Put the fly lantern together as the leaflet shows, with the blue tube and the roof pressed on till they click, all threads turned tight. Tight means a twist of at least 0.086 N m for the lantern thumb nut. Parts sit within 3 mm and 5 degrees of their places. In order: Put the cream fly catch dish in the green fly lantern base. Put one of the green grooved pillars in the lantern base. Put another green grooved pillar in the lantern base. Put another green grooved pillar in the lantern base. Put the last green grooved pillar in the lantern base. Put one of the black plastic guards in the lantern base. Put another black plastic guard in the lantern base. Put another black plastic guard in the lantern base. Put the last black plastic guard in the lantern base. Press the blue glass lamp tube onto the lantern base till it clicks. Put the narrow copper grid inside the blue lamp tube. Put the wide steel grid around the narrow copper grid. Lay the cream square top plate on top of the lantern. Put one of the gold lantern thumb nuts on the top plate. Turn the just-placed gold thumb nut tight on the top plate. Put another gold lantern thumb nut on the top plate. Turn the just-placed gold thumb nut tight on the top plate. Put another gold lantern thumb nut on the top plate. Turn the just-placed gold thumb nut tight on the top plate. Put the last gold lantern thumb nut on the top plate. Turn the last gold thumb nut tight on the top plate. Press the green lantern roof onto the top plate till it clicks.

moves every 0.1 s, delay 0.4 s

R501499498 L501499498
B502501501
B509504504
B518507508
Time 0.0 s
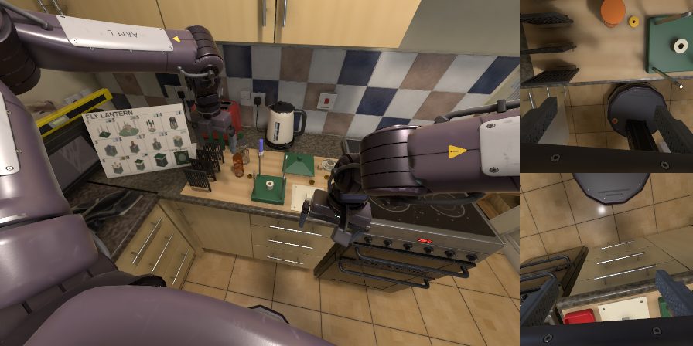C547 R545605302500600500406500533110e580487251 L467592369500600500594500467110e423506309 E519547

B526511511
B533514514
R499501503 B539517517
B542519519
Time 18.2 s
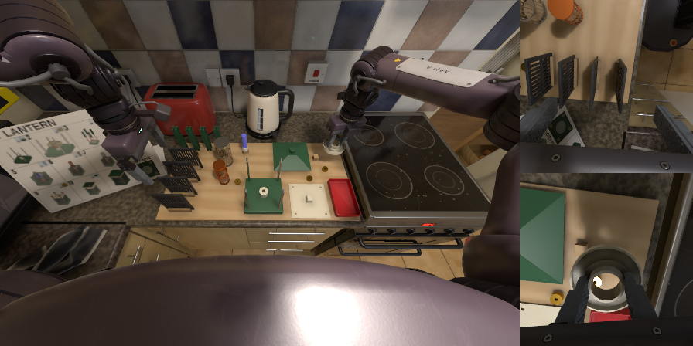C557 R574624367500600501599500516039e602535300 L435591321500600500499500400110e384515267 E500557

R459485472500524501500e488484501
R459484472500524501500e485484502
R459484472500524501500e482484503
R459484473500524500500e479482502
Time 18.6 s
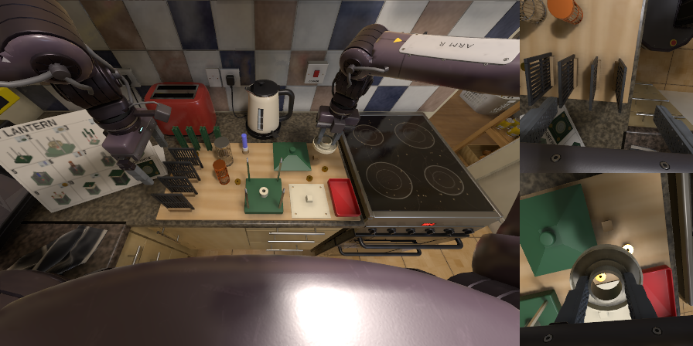C557 R559612357500600501598500479039e600523297 L435591321500600500499500400110e384515268 E500557

R459484473499524500500e477484503
R459485472499524501500e476485503
R459488472500524501500e476489504
R460494472500524500500e475497509
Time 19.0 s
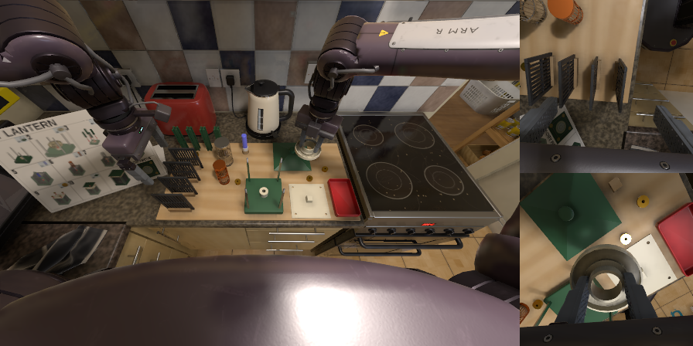C557 R540605345500600501584501446039e595515297 L435591321500600500499500400110e384515268 E500557

R463508475500524500500e476508514
R469524479500524501500e477516517
R480538486500524501500
R491545493500523501500
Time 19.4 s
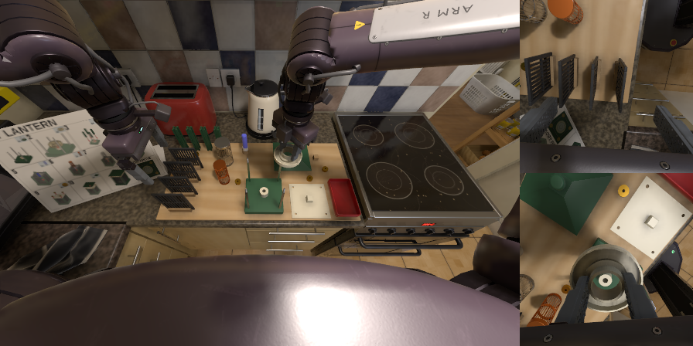C557 R522599333500600501559500419039e585508298 L436591321500600500499500400110e385515268 E500557

R498544496500521501500
R500536498500517500500
R501525498500511500500
R501515499500505500500
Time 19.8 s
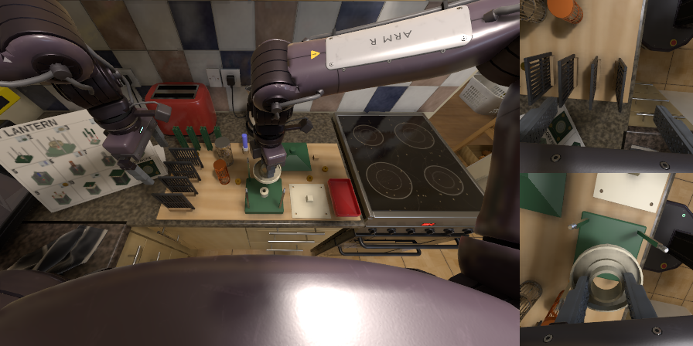C557 R508608325500600501526500404039e576514305 L436591321500600500499500400110e385515268 E500557

R501506499
hold
hold
hold
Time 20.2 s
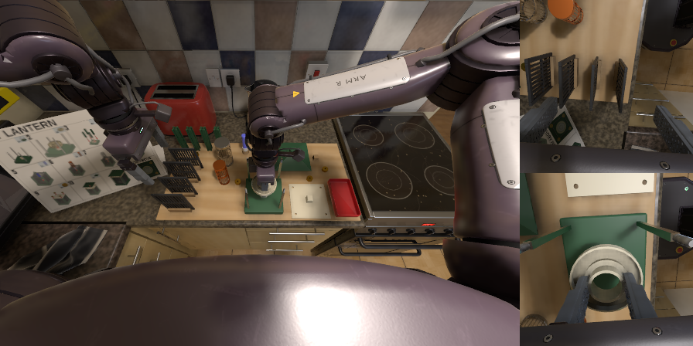C557 R507625324500600500501500400039e573525310 L436591321500600500499500400110e385515268 E500557

hold
hold
R502499499
hold
R502500499
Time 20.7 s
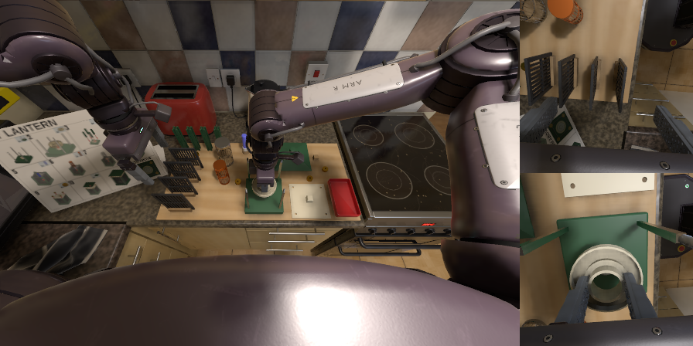C557 R507627324500600500500500400039e573527310 L436591321500600500499500400110e385515268 E500557

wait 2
R501508499e497502501
R501516499501501501500
R500519499
R501517499
R501510499
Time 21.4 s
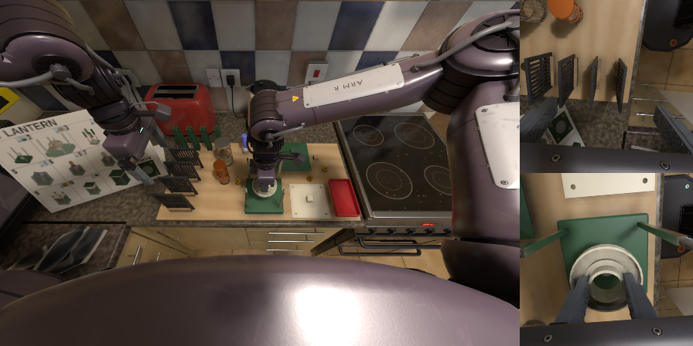C557 R507627324500600500500500400039e573527310 L436591321500600500499500400110e385515268 E500557

hold
R501500498
hold
hold
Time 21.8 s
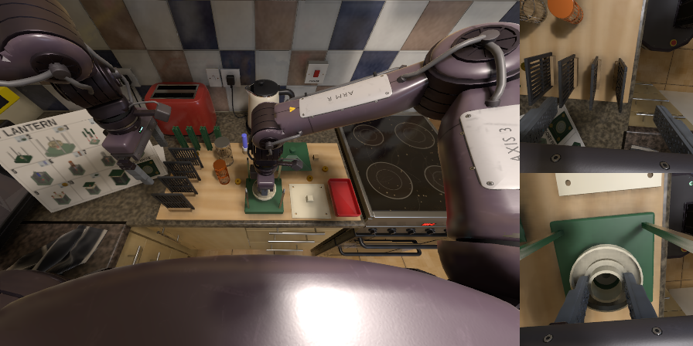C557 R507634324500600500499500400039e572530311 L436591321500600500499500400110e385515268 E500557

hold
R501500499
R500502499
R500503499499500499500
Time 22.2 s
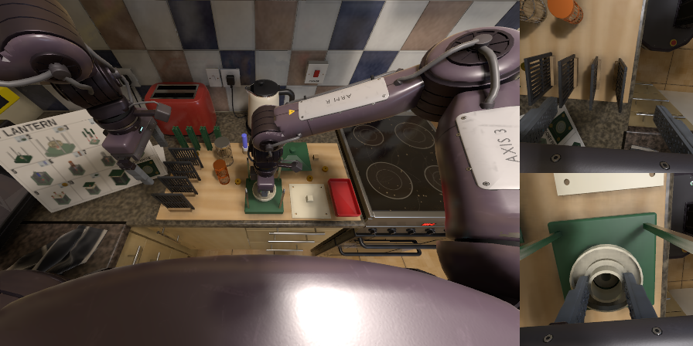C557 R507635324499600501499501400039e572531312 L436591321500600500499500400110e385515268 E500557

R501504499
R501504499500500500500
R501504499
R502502499
hold
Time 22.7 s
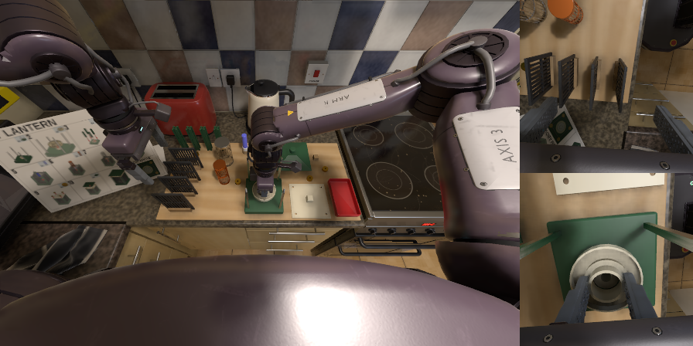C557 R507636324500600500499500400039e571532312 L436591321500600500499500400110e385515268 E500557

R501500499
hold
hold
hold
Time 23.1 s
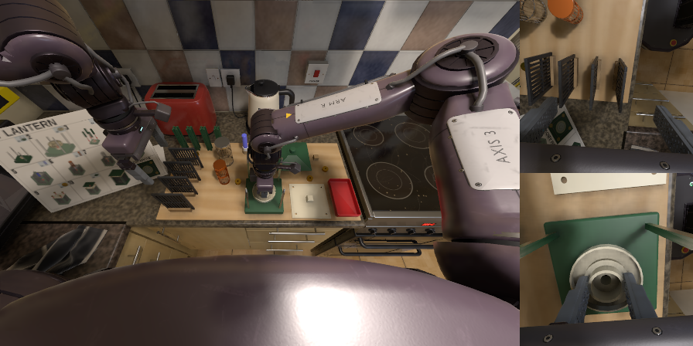C557 R507638324500600500499500400039e571533312 L436591321500600500499500400110e385515268 E500557

R501503499
R501507499
R501508499
R501507499500500500510
R501504499
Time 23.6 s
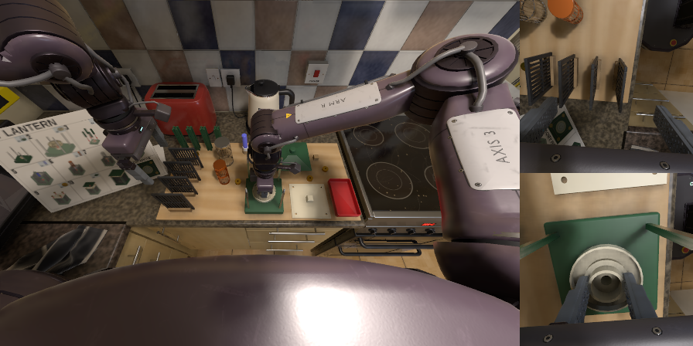C557 R507638324500600500499500400039e571533312 L436591321500600500499500400110e385515268 E500557

hold
hold
hold
hold
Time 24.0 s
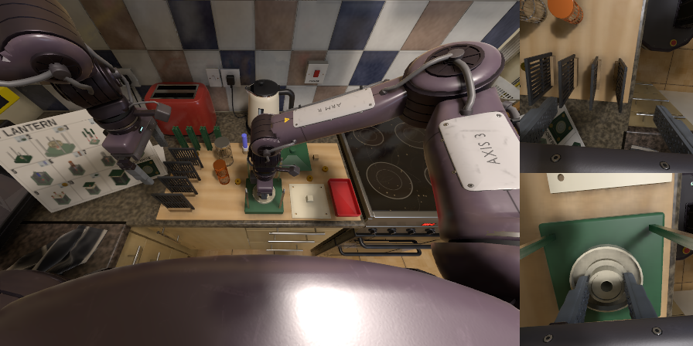C557 R507642324500600499499499400039e570535313 L436591321500600500499500400110e385515268 E500557

R501494499 L503501503500500500460e506493505
R501487499 L506503509500500500460e510489509
R501477499 L509505518500499500460e516486516
R502467499 L511508526e521488524
R503457499 L514511535
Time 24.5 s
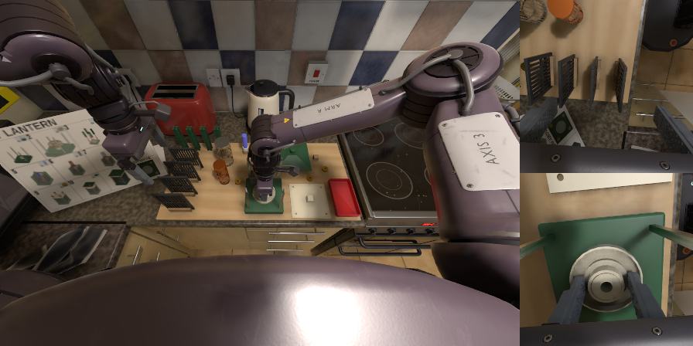C557 R507642324500600500499500400049e570535313 L436591321500600500499500400110e385515268 E500557

R505452499e510473490 L517514541
R512452500e515472487 L518514543501500500460
R520455500e521473484 L517514543501500500460
R532463500e528471478 L518513543501500500465
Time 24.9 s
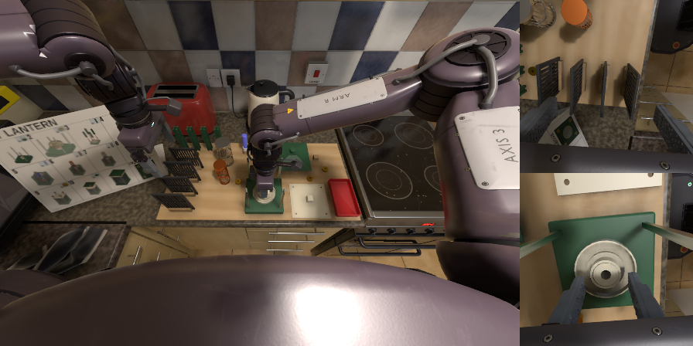C557 R507633324500600500499500400049e572530311 L439594329500600499500499400110e391510274 E500557

R542473501e532478476 L518513542
R548483503e536490478 L518514542
R551492504e537499479 L517514543
R551497503e536503478 L516515543
